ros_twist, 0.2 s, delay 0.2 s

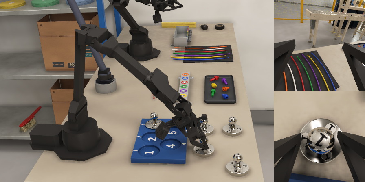R 497 -462 34, 47 13 -87, 28 -96 0, 50. L 272 508 258, 92 -37 -14, -36 -93 10, 66. Camera 611 -1611 777, -25 87 -42, 97 24 -8

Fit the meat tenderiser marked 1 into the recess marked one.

right_twist: {linear: {x: 0.003, y: -0.001, z: 0.000}, angular: {x: -0.01, y: -0.01, z: 0.01}}
right_gripper: {position: 0.039}
left_twist: {linear: {x: 0.000, y: 0.000, z: 0.000}, angular: {x: 0.00, y: 0.00, z: 0.00}}
left_gripper: {position: 0.066}
